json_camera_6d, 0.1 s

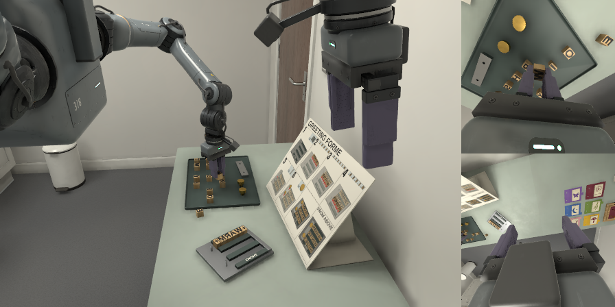R 147 -21 399, 17 88 44, 5 44 -90, 94. L -45 68 1229, 5 88 47, -79 32 -52, 21. Base. Camera 697, -2 -89 -45
{"right": {"position": [0.147, -0.021, 0.399], "rotation": [0.984, -0.175, -0.031, 0.049, 0.438, -0.898], "gripper": 0.094}, "left": {"position": [-0.045, 0.068, 1.229], "rotation": [0.606, 0.347, -0.716, -0.794, 0.324, -0.515], "gripper": 0.021}, "base": [0.000, 0.000, 0.000]}

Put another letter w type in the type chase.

{"right": {"position": [0.147, -0.021, 0.399], "rotation": [0.984, -0.175, -0.031, 0.049, 0.439, -0.897], "gripper": 0.094}, "left": {"position": [-0.025, 0.091, 1.179], "rotation": [0.832, 0.232, -0.504, -0.552, 0.442, -0.707], "gripper": 0.012}, "base": [0.000, 0.000, 0.000]}
